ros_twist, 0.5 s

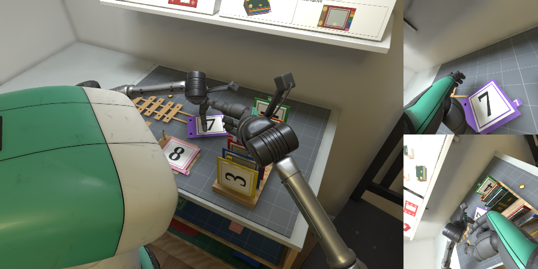R 438 144 277, -21 97 -9, 79 12 -60, 11, tips 15 29 124, 15 66 126, 6 44 74, -10 40 66, -21 39 60. L 524 332 65, 0 0 -100, -55 -84 0, 96, tips 15 35 108, 21 -129 107, 4 -124 112, -13 -123 109, -31 -119 90. Base. Camera 142 -237 667, 38 59 -71, 81 -59 -6

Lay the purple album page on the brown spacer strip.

right_twist: {linear: {x: 0.000, y: 0.000, z: 0.000}, angular: {x: 0.00, y: 0.00, z: 0.00}}
right_gripper: {position: 0.011}
right_thumb: {thumb_x: 0.000, thumb_y: 0.000, thumb_z: 0.000}
right_index: {index_x: 0.000, index_y: 0.000, index_z: 0.000}
right_middle: {middle_x: 0.000, middle_y: 0.000, middle_z: 0.000}
right_ring: {ring_x: 0.000, ring_y: 0.000, ring_z: 0.000}
right_little: {little_x: 0.000, little_y: 0.000, little_z: 0.000}
left_twist: {linear: {x: 0.001, y: 0.000, z: -0.025}, angular: {x: 0.00, y: 0.00, z: 0.00}}
left_gripper: {position: 0.096}
left_thumb: {thumb_x: 0.000, thumb_y: -0.028, thumb_z: 0.021}
left_index: {index_x: 0.000, index_y: 0.027, index_z: 0.022}
left_middle: {middle_x: 0.000, middle_y: 0.023, middle_z: 0.020}
left_ring: {ring_x: 0.000, ring_y: 0.018, ring_z: 0.017}
left_little: {little_x: 0.006, little_y: 0.019, little_z: 0.019}
cmd_vel: {linear: {x: 0.000, y: 0.000}, angular: {z: 0.000}}
